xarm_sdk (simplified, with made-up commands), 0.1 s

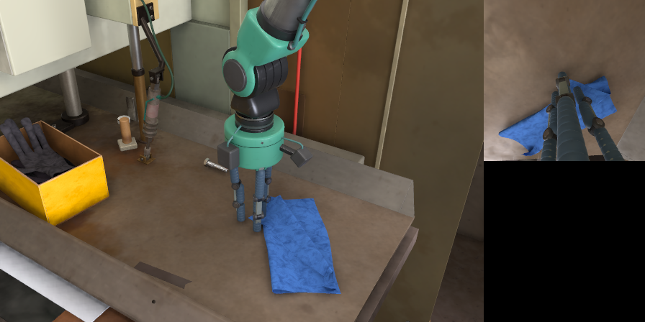R 354 -564 16, -1 -1 -100, 5 -100 1, 32. Camera 527 153 610, -17 -82 -54, -98 21 0
arm.set_servo_cartesian([353.9, -564.4, 15.6, 179.4, 0.5, 3.0])
arm.set_gripper_position(213)

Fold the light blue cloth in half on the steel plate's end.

arm.set_servo_cartesian([353.4, -563.3, 12.5, 179.5, 0.3, 3.0])
arm.set_gripper_position(1)
